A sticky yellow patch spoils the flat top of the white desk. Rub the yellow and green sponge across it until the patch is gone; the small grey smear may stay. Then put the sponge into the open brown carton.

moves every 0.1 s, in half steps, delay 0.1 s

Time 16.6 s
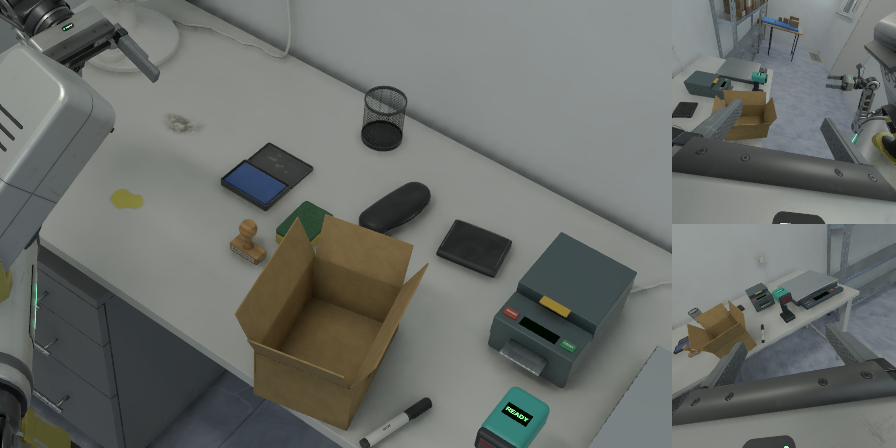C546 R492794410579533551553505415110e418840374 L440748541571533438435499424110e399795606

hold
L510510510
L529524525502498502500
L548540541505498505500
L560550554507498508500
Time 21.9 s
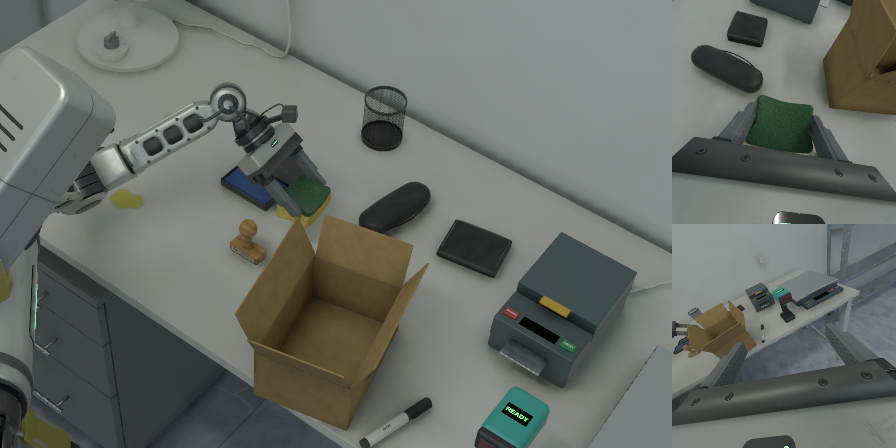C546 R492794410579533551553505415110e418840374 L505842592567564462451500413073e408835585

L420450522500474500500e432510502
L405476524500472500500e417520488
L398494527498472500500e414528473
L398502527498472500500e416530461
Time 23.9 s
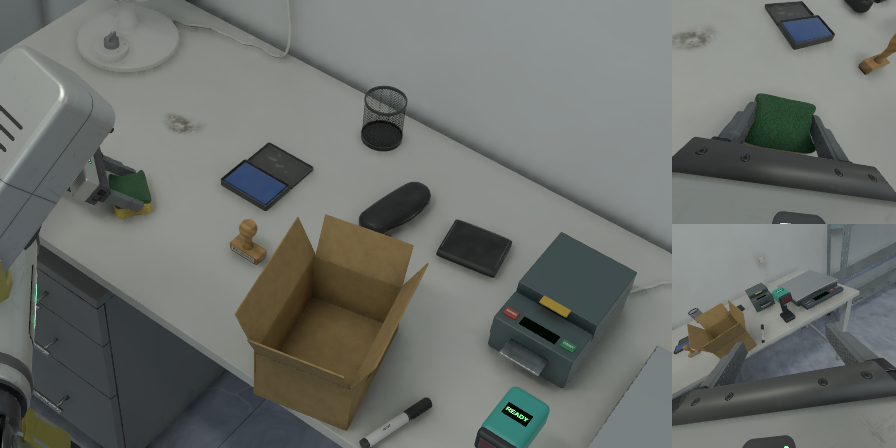C546 R492794410579533551553505415110e418840374 L428862610574564522528501404073e362852536

hold
hold
hold
hold
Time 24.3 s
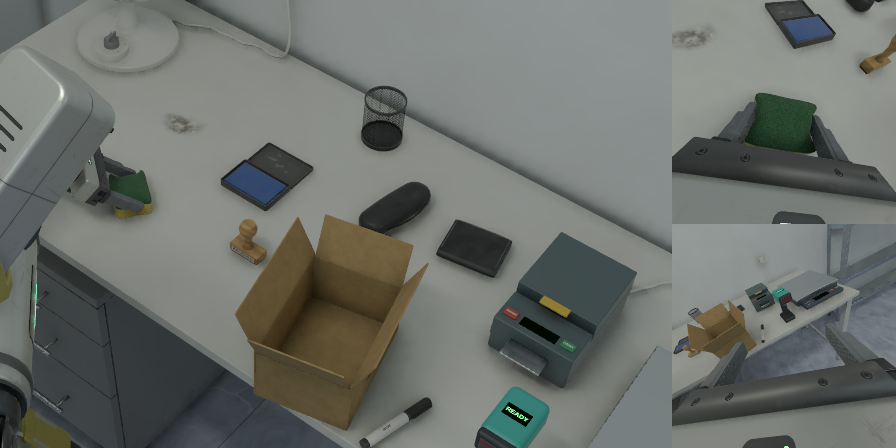C546 R492794410579533551553505415110e417840374 L428863610574564522529501404073e362852535

hold
L495506513
L493506523
L497504503
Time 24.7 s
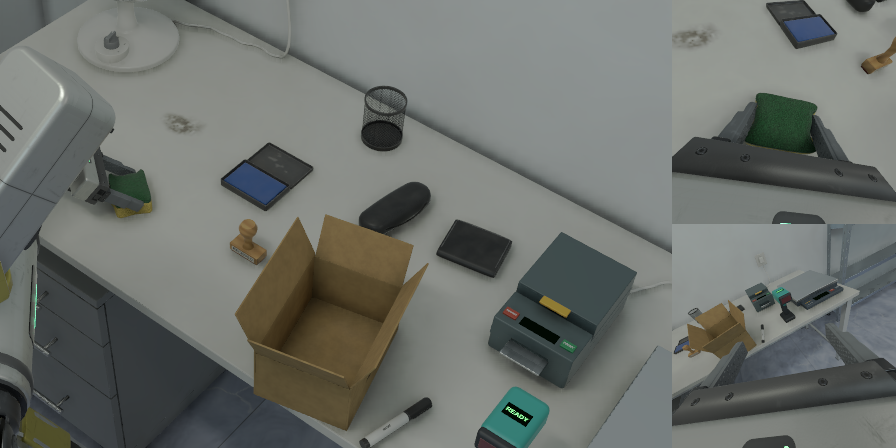C546 R492794410579533551553505415110e417840374 L428863612574564522528500404073e362852536

L505500478
L505484477
L499470487
L484476499
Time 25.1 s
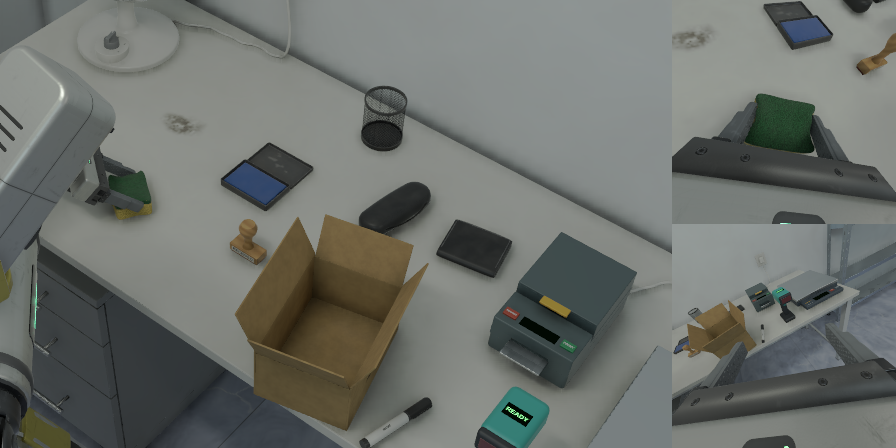C546 R492794410579533551553505415110e418840374 L428861609573564522529500404073e361852535

L473494500
L482518500
L493534503
L497524512
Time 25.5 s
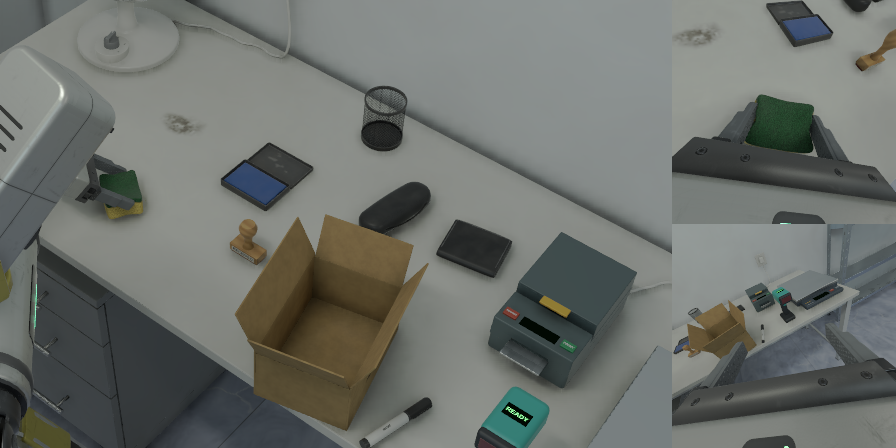C546 R492794410579533551553505415110e418840374 L424861609573564522528500404073e359850534

L495512515e509504508
L501508494
L508506473500498500500
L500504498
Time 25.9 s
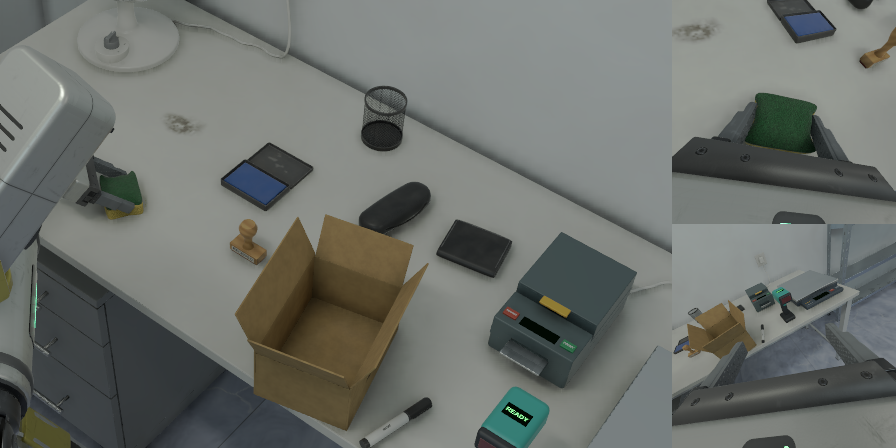C546 R492794410579533551553505415110e417840374 L424863609574564522529500404073e360851534

L492504527
L498506498
L507504459
L497504495
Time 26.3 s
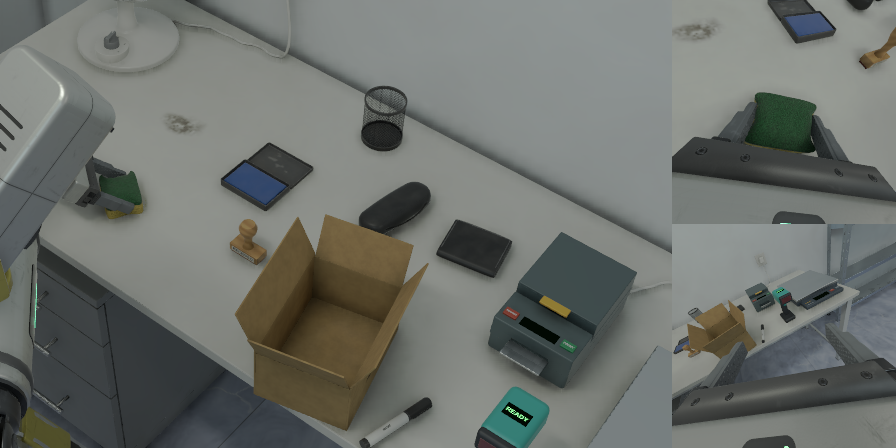C546 R492794410579533551553505415110e418840374 L424863608574563523529500404073e359851533

R500500500 L486504546
L497504512e504502511
L517504459e510506463
L512504492e509504498
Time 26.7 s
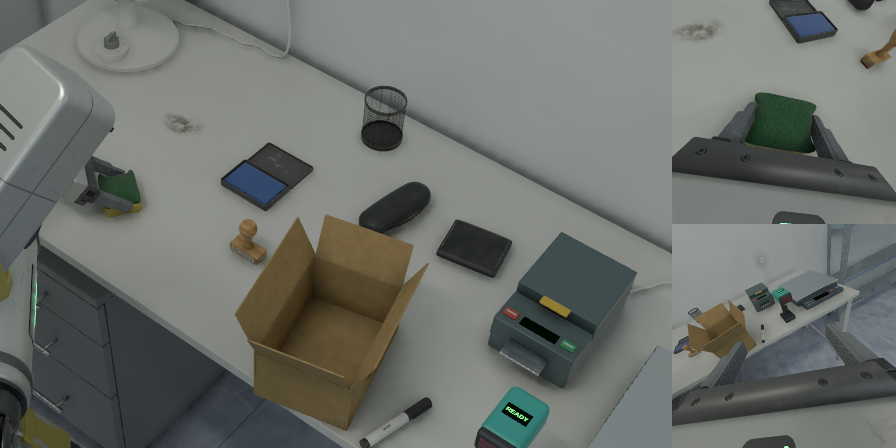C546 R492794410579533551553505415110e417840374 L424863609574563523529500404073e359851534

L500504547e506500548
L511504515e506502518
L525504460e509506467
L518504494e510504500
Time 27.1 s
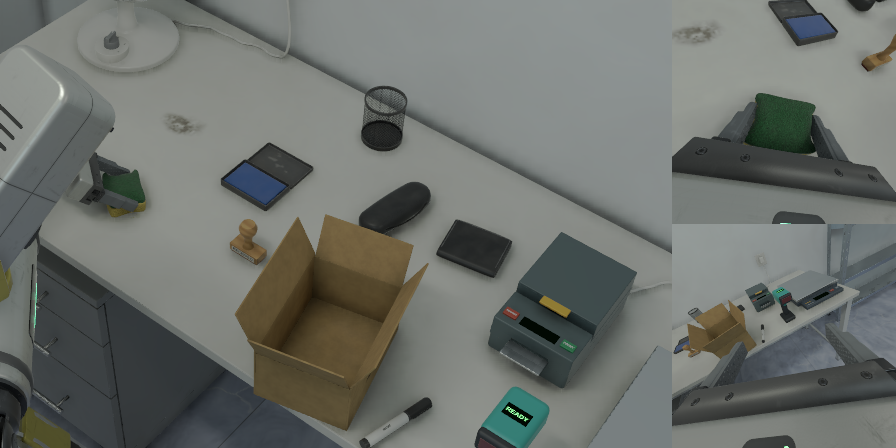C546 R492794410579533551553505415110e418840374 L426863610574563523529500404073e360851535

L504504548e508500549
L507504514e505502515
L514504456e504504462
L497504487e497498487
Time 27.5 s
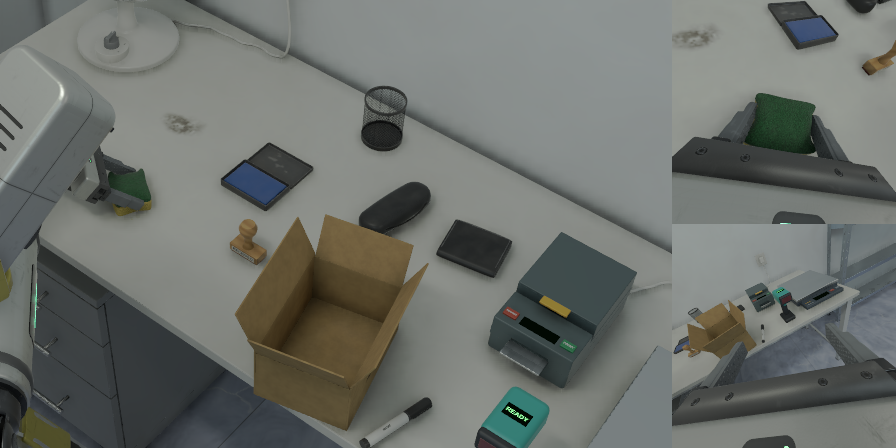C546 R492794410579533551553505415110e418840374 L428863610574563523529500404073e362852536

L475504542e491492533
L481504510e493496505
L498504454e497500456
L498504473
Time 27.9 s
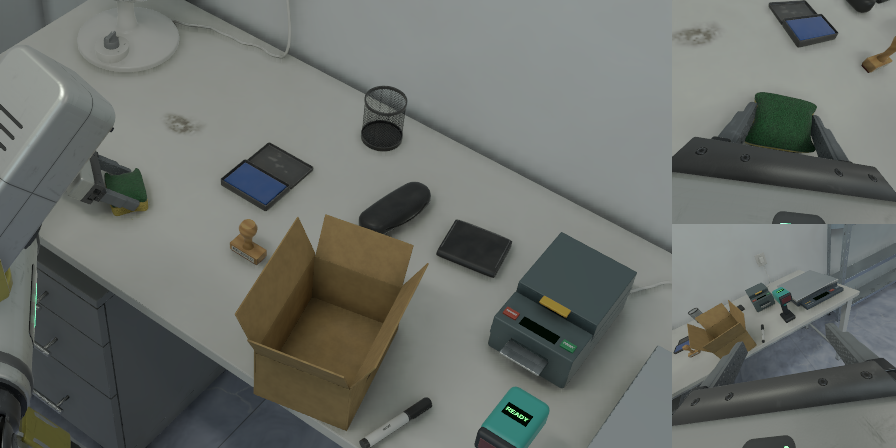C546 R492794410579533551553505415110e417840374 L426863610574563523529500404073e361851535

L491500521
L494480527
L504456509499500504500
L528438492499502506500
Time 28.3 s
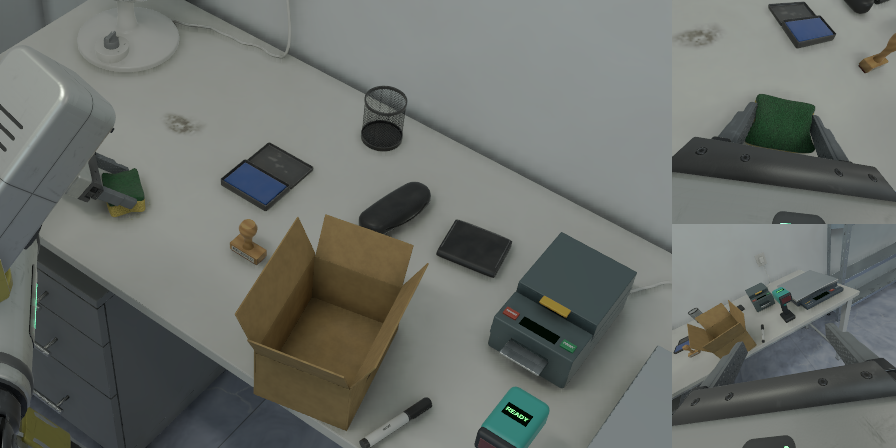C546 R492794410579533551553505415110e418840374 L425860611574564522529500404073e360851535

L551434482498502508500
L566440477498502510500e528500568
L573446475497504512500e539498576
L571448476498504510500e542492581
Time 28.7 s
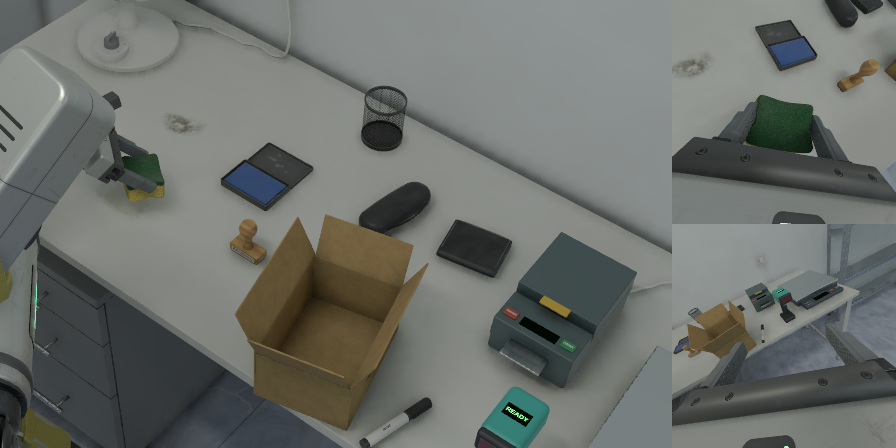C546 R492794410579533551553505415110e418840374 L437846607570569520527500404073e362850548

L564452477498502510500e542488579
L556462479498502508500
L542470485499502506500
L522482492
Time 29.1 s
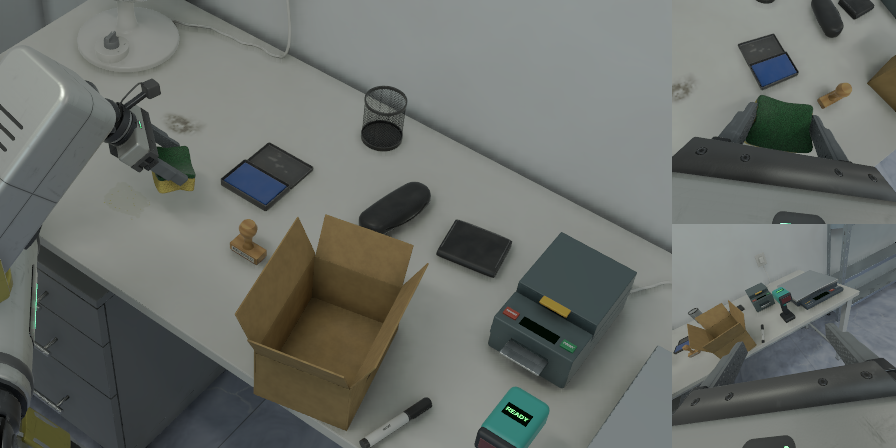C546 R492794410579533551553505415110e417840374 L450837603565574518525501403073e371848565

L507494497
hold
hold
hold
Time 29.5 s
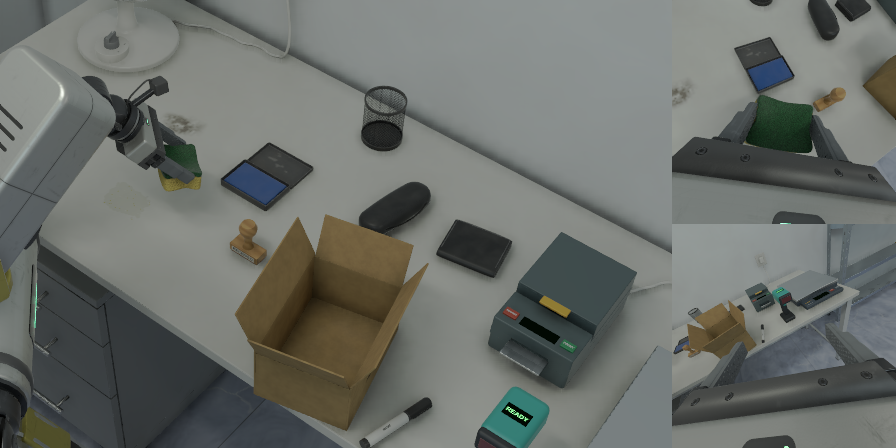C546 R492794410579533551553505415110e417840374 L452835602564575517525501403073e373846568

hold
hold
hold
L522490492499500504500
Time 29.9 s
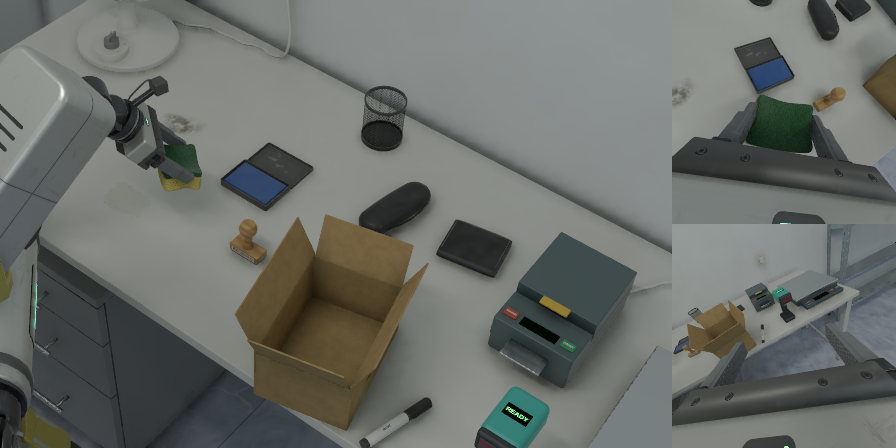C546 R492794410579533551553505415110e417840374 L452835602564574517525501403073e373847568

L547476483498502508500e521462566
L569466474498504510500e536442590
L579460468497504512500e552420601
L585456465497504512500e567410596
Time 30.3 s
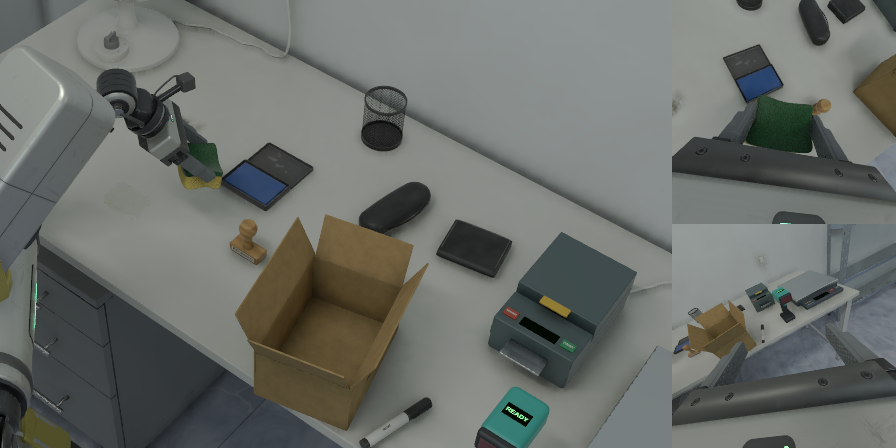C546 R492794410579533551553505415110e417840374 L464830598560578515523501403073e378839580

L583458465497504512500e580410577
L573462467498504510500e572414556
L560466468498502510500e563420540
L556470467498502508500e564432526
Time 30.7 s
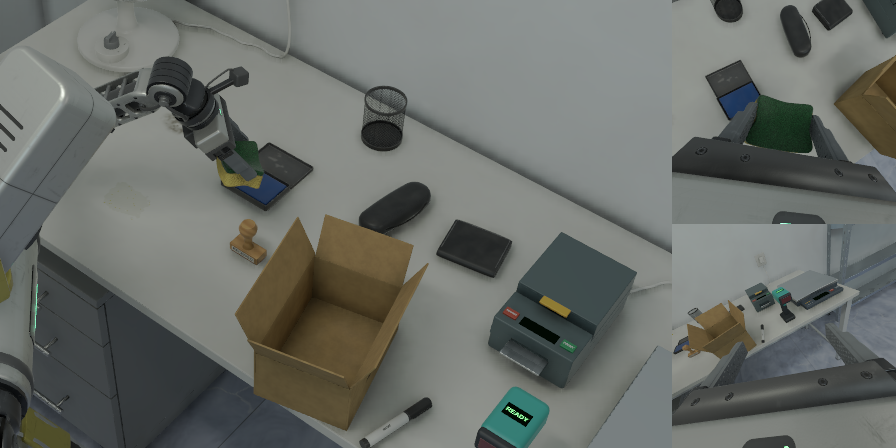C546 R492794410579533551553505415110e418840374 L481821591553584513521502402073e393819598

L556472467498502508500
L555474465496504507500
L557472455496504507500
L562470442497504512500e600474472
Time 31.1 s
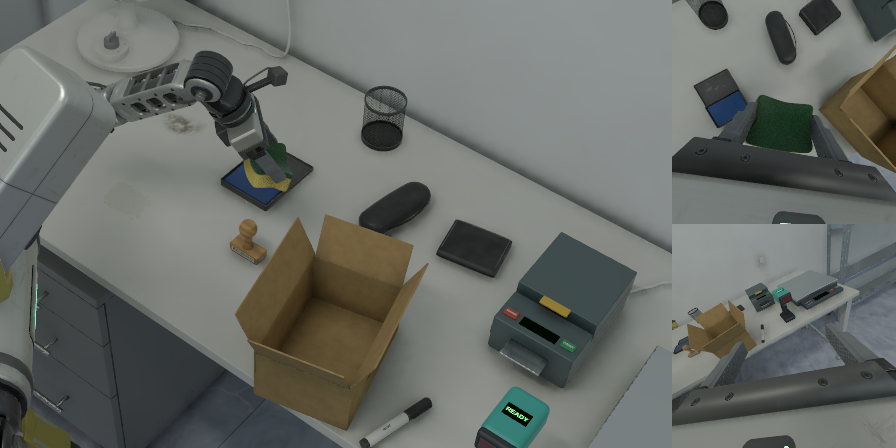C546 R492794410579533551553505415110e418840374 L493815584547588511520501402073e410810600

L564468430497504514500e596452472
L560468423497504512500e589446466
L551474415497506512500e577446464
L542480409497504512500e567440463
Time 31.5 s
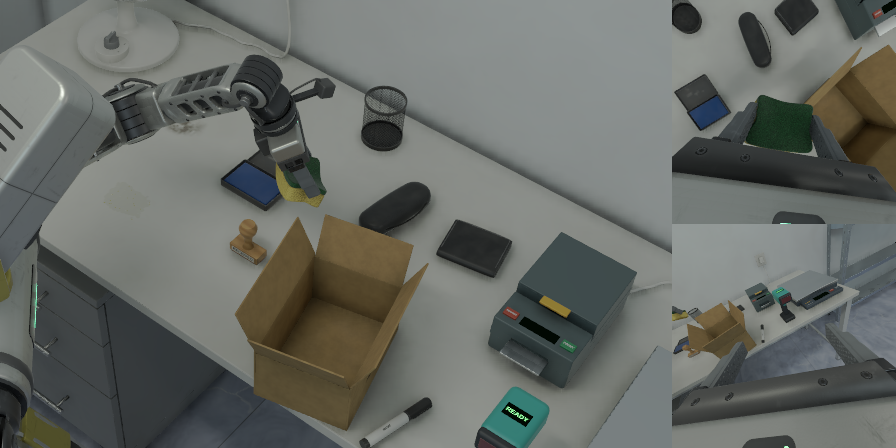C546 R492794410579533551553505415110e418840374 L506809568538592508517501401073e432802594

L533486405497504512500e560444460
L525490401497504512500e552446458
L520496398497504512500e549446453
Re498500500 L516500397498504510500e544448450
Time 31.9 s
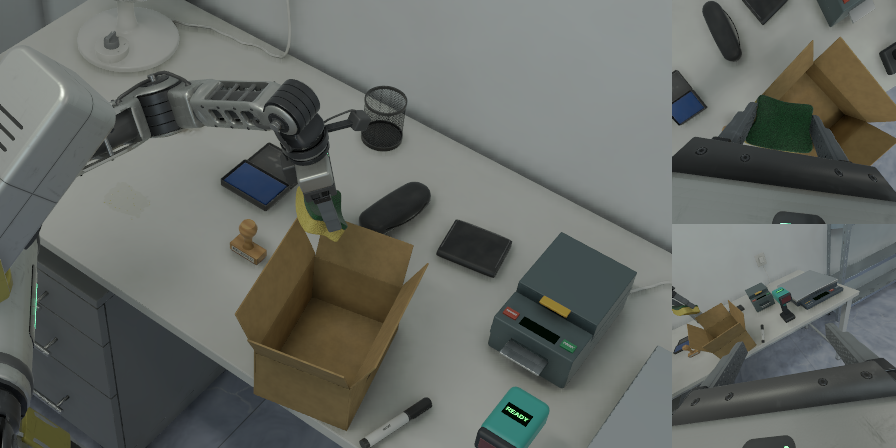C546 R492794410579533551553505415110e418840374 L514806547529596505514501401073e446789585

L513512401498504510500e540456447
L513536413498502510500e536488448
L511560429496502509500e528518457
L505584456
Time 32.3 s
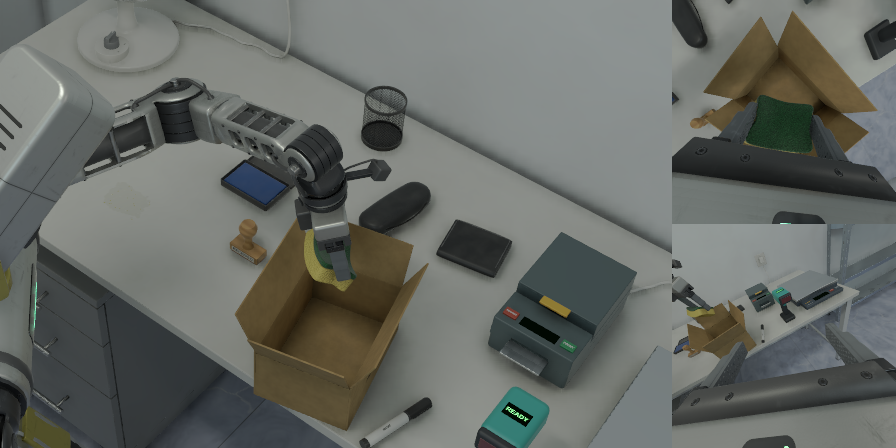C546 R492794410579533551553505415110e417840374 L517812526521598503511501401073e456781573

L502598480500502502500
L499604494500502502500
L500604498
L500602500500500502500
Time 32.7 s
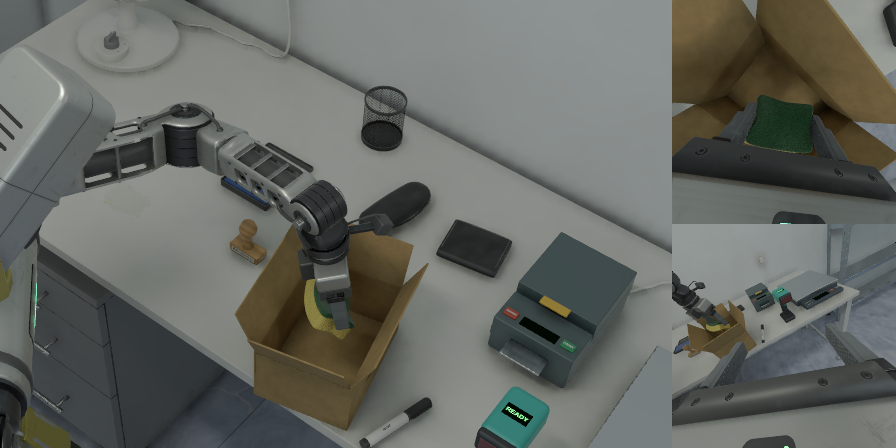C546 R492794410579533551553505415110e417840374 L518833522519598502510500401073e457790570

L500598500
L500590500
L498576500
L498552500
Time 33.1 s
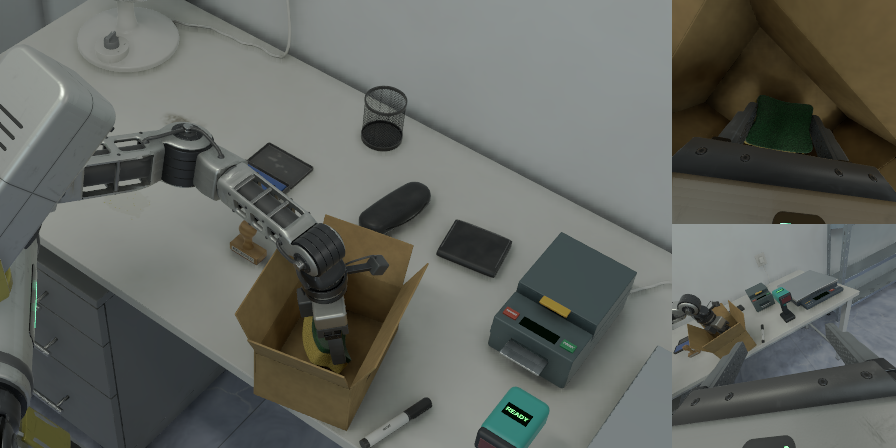C546 R492794410579533551553505415110e417840374 L518854522518598502510500401073e455800570

L500532500500500502537
hold
L500506500
hold
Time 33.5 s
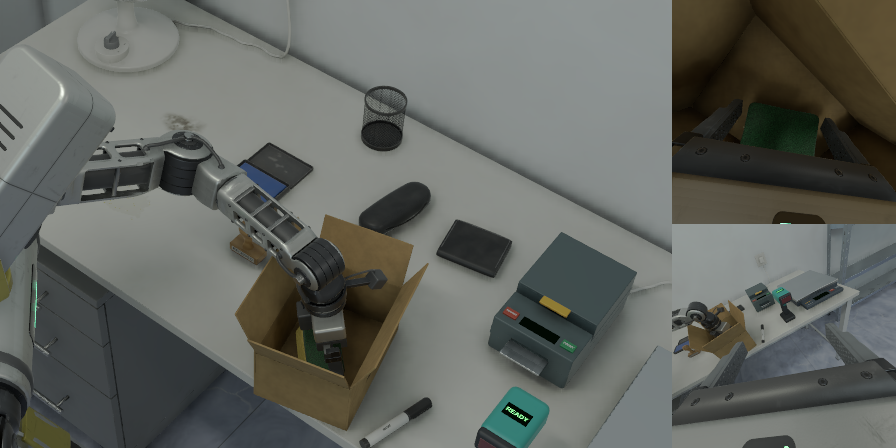C546 R492794410579533551553505415110e417840374 L518860522517599502510500401110e455804569

hold
hold
hold
hold
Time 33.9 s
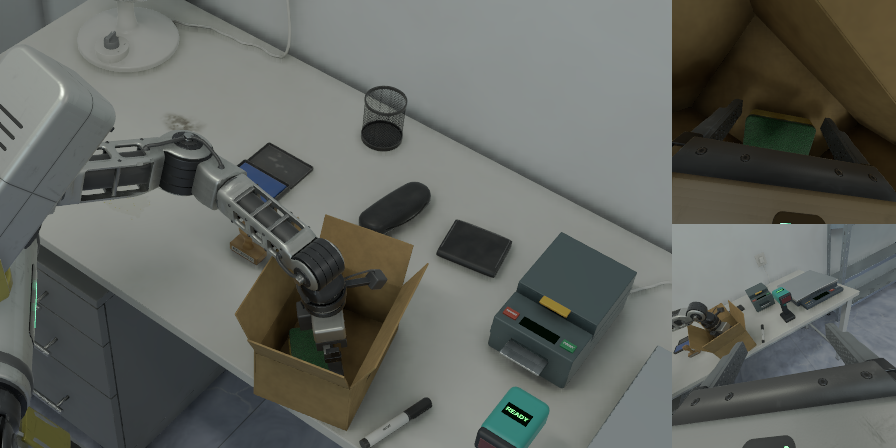C546 R492794410579533551553505415110e417840374 L517860522517599502510500401110e455804569

hold
hold
L502472500499500496500
L502442500500500492500
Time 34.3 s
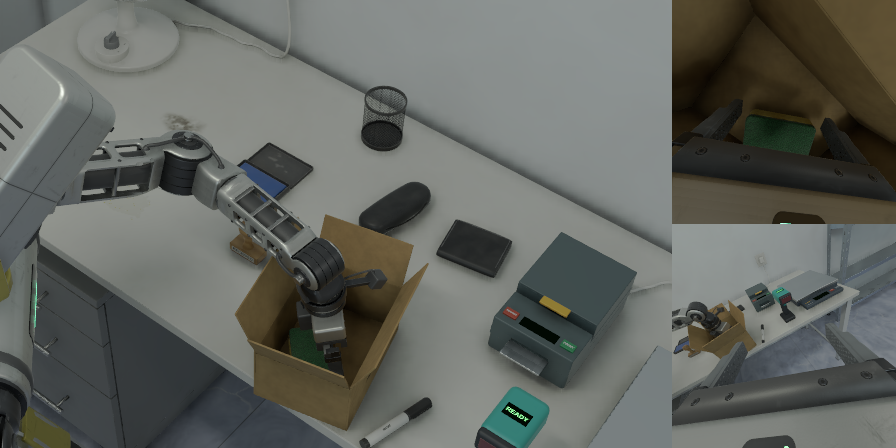C546 R492794410579533551553505415110e417840374 L517860522517599502510500401110e455804569

L502418500502500490500
L502404500502500490500
L502394500501500488500
L500394500501500484500
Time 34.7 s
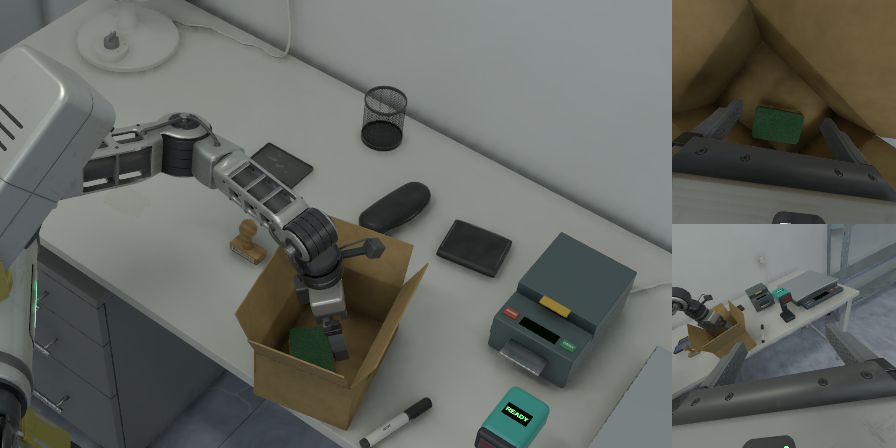C546 R492794410579533551553505415110e417840374 L518840522525597503510500401110e455797572

L496402499501500476500
L492414500503500468500
L491428502504500464500
L490440500504500464500
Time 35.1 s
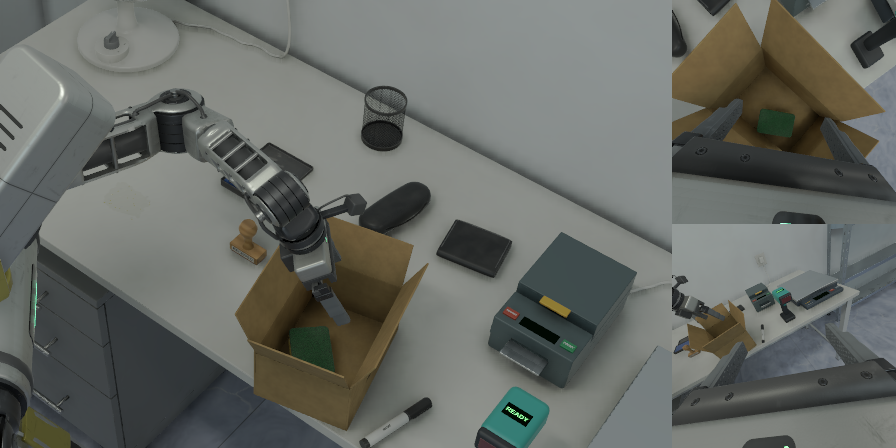C546 R492794410579533551553505415110e417840374 L517820522545589505510500401110e453789576

L488448497503500466500
L488452497503500466500
L488458499503500466500
L488466499502500470500
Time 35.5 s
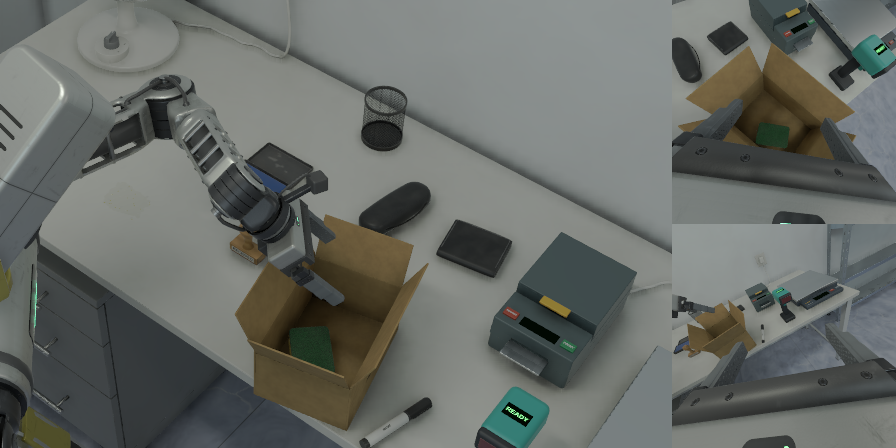C546 R492794410579533551553505415110e417840374 L514808521567574507510500401110e450786581

L490474500501500476500
L494480499501500484500
L496490499500500492500
hold
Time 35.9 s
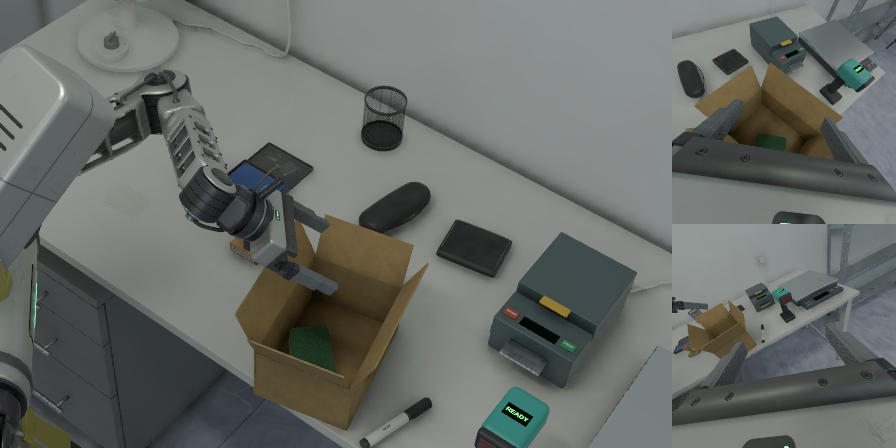C546 R492794410579533551553505415110e417840374 L512802521578562508510500401110e448786583

hold
hold
hold
hold
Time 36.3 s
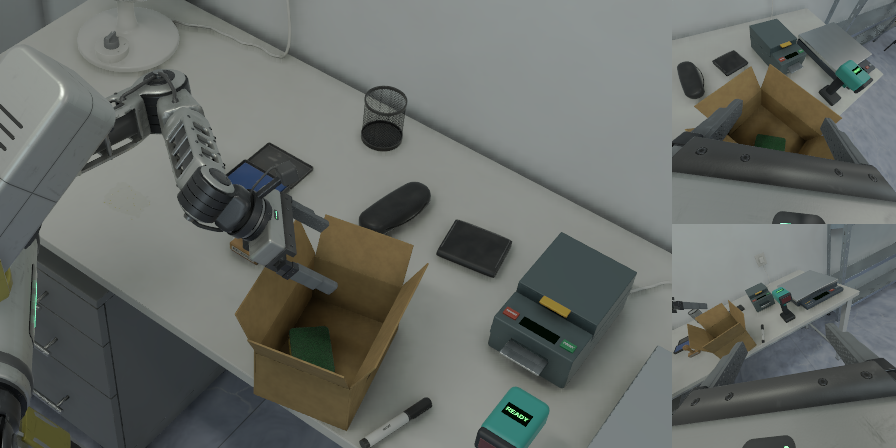C546 R492794410579533551553505415110e417840374 L512802521578562508510499401110e447786584

hold
hold
hold
hold
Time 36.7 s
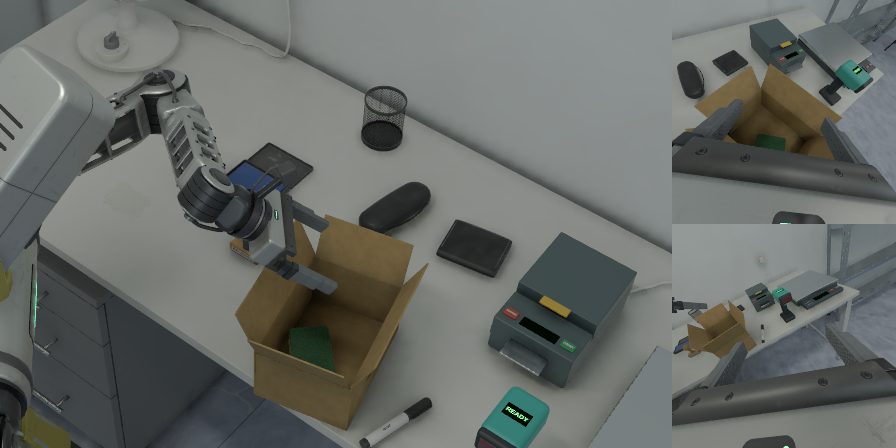C546 R492794410579533551553505415110e417840374 L512802521578562508510499401110e447786584

hold
hold
hold
hold
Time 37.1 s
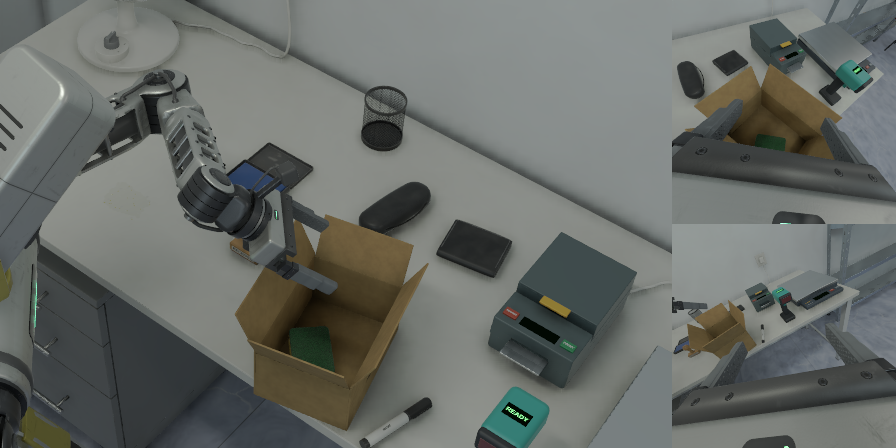C546 R492794410579533551553505415110e417840374 L512802521578562508510499401110e447786584

hold
hold
hold
hold
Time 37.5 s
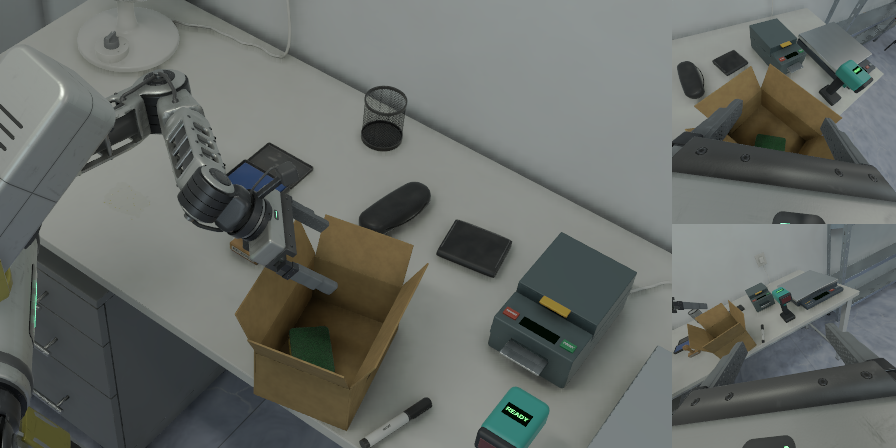C546 R492794410579533551553505415110e417840374 L512802521578562508510499401110e447786584

done
